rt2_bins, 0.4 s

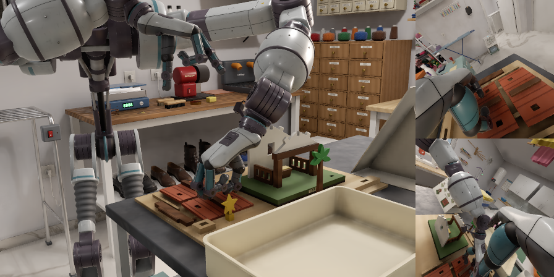R 589 219 312, 14 22 -96, 53 81 26, 85, tips 21 -13 152, 22 129 153, 9 54 93. L 679 249 37, -9 -4 -100, -36 93 0, 14, tips 24 -34 133, 26 -83 135, 9 -54 93. Camera 1518 12 396, -94 24 -24, 26 97 -3

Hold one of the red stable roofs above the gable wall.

0 128 128 128 128 128 128 72 128 128 128 128 128 128 128 128 128 127 127 115 128 128 128 224 128 128 128 128 128 128 128 128 128
